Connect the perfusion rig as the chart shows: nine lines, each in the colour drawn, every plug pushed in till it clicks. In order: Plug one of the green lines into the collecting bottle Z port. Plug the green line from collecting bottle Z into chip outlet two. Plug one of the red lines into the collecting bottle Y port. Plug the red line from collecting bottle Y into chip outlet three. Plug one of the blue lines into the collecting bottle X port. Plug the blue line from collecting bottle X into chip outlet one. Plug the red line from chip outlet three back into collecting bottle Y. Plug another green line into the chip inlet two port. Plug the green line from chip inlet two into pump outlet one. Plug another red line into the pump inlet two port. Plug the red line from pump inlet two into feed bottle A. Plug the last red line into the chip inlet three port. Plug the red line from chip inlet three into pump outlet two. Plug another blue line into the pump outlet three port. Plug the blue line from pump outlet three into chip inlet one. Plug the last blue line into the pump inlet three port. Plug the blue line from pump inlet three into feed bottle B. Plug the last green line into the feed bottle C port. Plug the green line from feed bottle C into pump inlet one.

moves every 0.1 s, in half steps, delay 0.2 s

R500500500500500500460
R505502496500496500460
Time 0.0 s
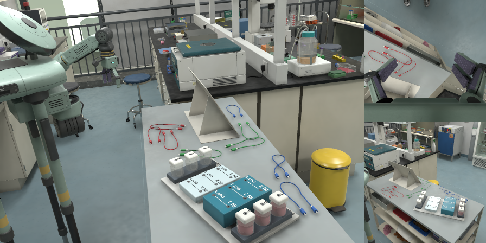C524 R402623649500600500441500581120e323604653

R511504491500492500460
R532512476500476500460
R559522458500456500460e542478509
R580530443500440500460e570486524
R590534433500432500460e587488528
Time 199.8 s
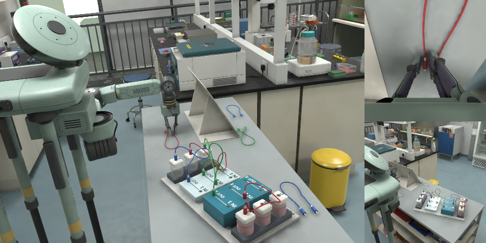C524 R471683627499600500404499471018e383627610

hold
hold
hold
hold
hold
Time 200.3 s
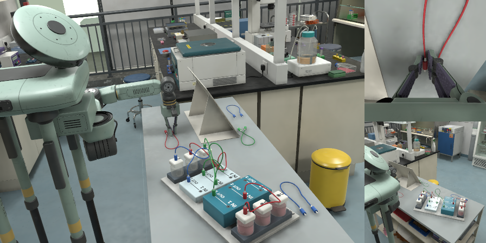C524 R471683627499600500404499471011e383627610

R500492500500500497497
R498482501502500496500
R498470504503500495500
R498460504503500495500
R497450505503500492500
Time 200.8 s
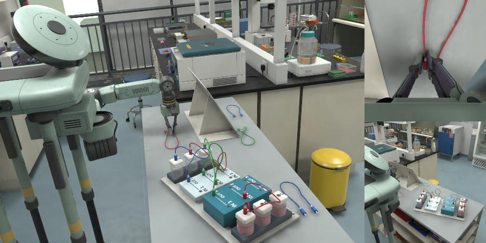C524 R471680627501600501404502471011e382626609

R495438507505500490500
R494422508507500489500
R494412508507500486500
R495400510507500484500
R493388511507500484500
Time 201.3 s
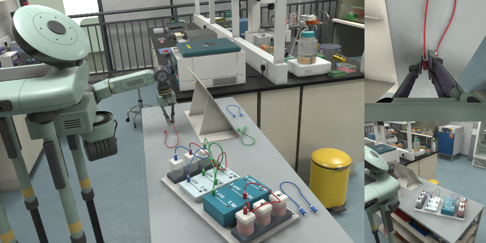C524 R470661629512599507405513471011e377620606

R493378511509500482500
R495370510510500481500
R495372504507500478500
R499374496503500476500
R501380486498498476500
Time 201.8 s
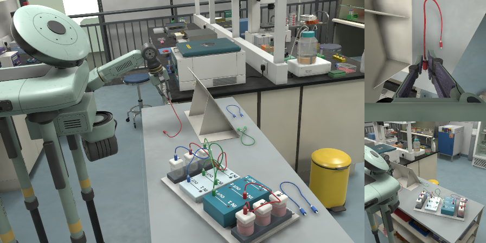C524 R469632631526595514408529473011e373610601

R505382475495498475500
R509386464489500472500
R511392454485500470500
R515396443480500470500e513492502
R518400432474500470500e522500510
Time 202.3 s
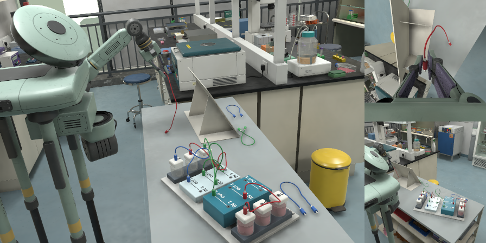C524 R470597624551586509420551469011e373604599

R523406420468502472500
R527418411464502476500
R531426400460504481500e543500516
R533432391456506485500e551502520
R534440389454506492500e550494513
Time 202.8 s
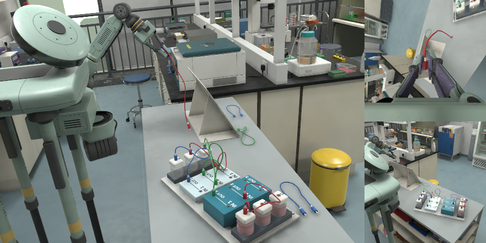C524 R476573601569571485432557454011e381602601

R535442386452508499500e565494515
R538448381451512505500e575494515
R539456385451514510500e587500515
R538462384452514515500e591500512
R536468391455514518500e596506508
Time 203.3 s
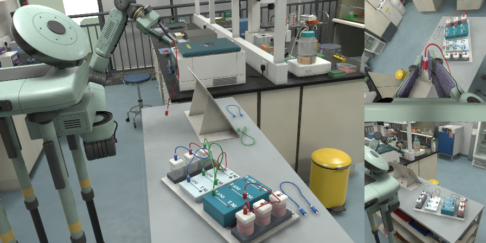C524 R484559574567559455429536440011e399600605

R532474402459514519500e586506503
R531478410462516520500e570502498
R526482423467514517500e554500496
R522484434473512515500e543502495
R518488448478508511500
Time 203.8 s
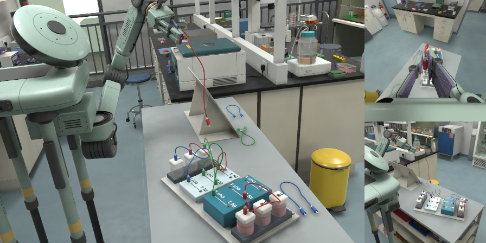C524 R493551547550547427418499443011e419600605

R515490459482506510500
R511492470485506507500
R506494479490504503500
R504498489496502501500
hold
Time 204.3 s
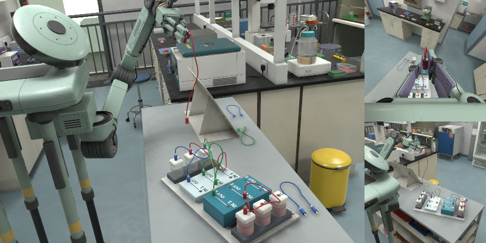C524 R497548534540538416415482451011e426601604

hold
hold
hold
hold
hold
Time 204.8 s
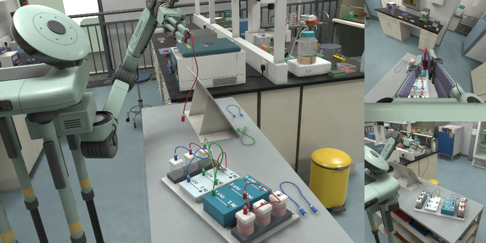C524 R497548534540537416415481451011e426601604

hold
hold
hold
hold
hold
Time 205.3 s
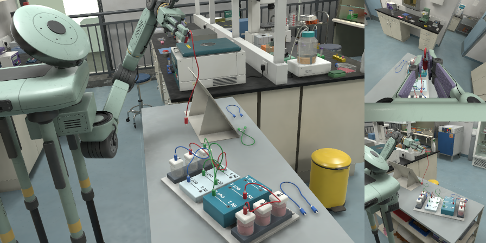C524 R497548534540537416415481451011e426601604

hold
hold
hold
hold
hold
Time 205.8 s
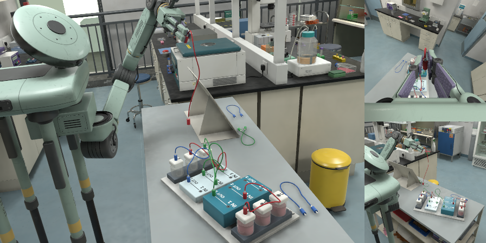C524 R497548534540537416415481451011e426601604

hold
hold
hold
hold
hold
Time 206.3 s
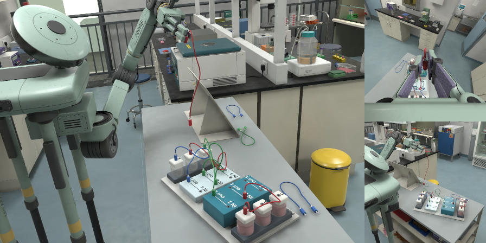C524 R497548534540537416415481451011e426601604

hold
hold
hold
hold
hold
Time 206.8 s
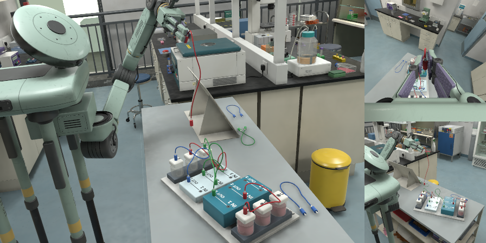C524 R497548534540537416415481451011e426601604

hold
hold
hold
hold
hold
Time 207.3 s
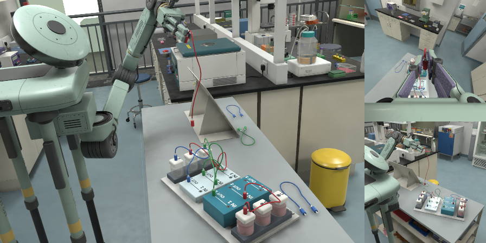C524 R497548534540537416415481451011e426601604

hold
hold
hold
hold
B499499501
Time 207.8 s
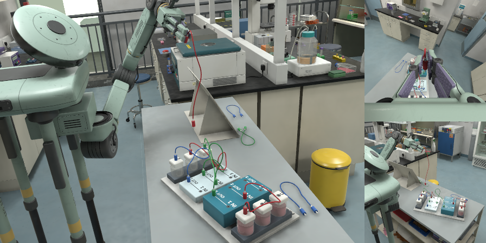C524 R497548534540537416415481451011e426601604

B498497503
B498495504
B497493505
B497491506
B496489508
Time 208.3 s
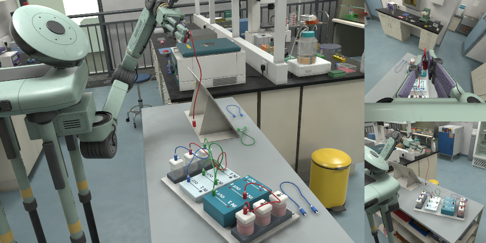C524 R496548534541537417415481450011e425601603

B495488509
B494487511
B494485512
B494483513
B493482514
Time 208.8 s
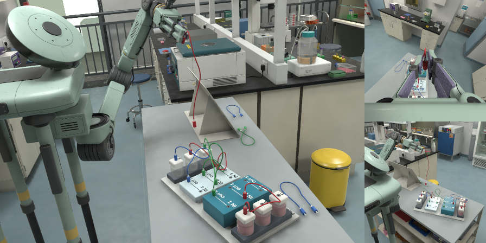C524 R494548532544537418417481447011e420601598

B492480515
B491478517
B491477518
B491476519
B490474520
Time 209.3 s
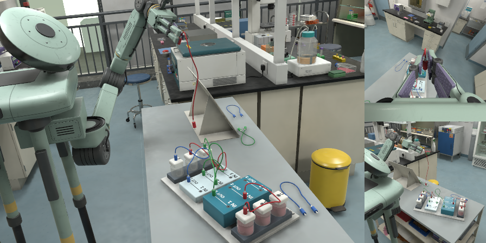C524 R491548529548537421420481443011e412601590

B489472522
B489471522
B488469523
B488468524
B488467526
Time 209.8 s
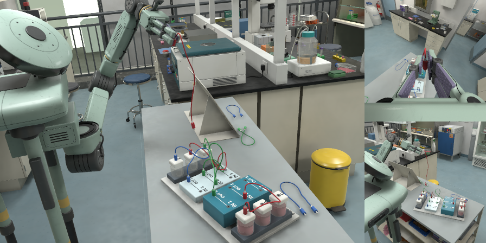C524 R486548525554537425425481437011e403601579

B487466527
B486465527
B486464528
B486462529
B486461530
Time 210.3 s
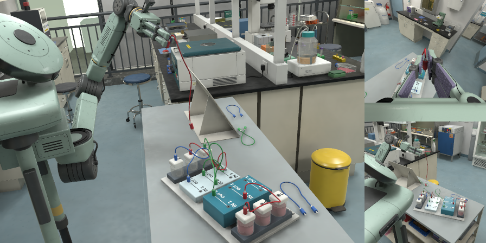C524 R481548519561537430431481430011e392601565

B485460531
B485460531
B484458532
B484457533
B484457533
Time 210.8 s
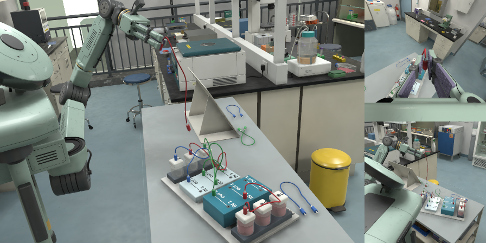C524 R475548510570537438441481422011e382601546

B483455535
B483455535
B483454535
B483455535
B483454535
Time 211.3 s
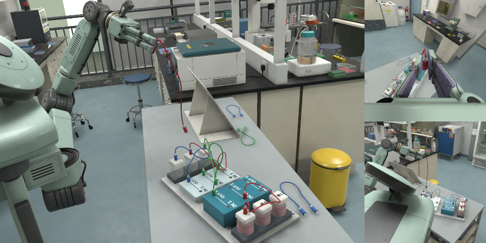C524 R470548501576537447450481415011e373601525

B483453536
B482452537
B482452537
B482452537
B482452537
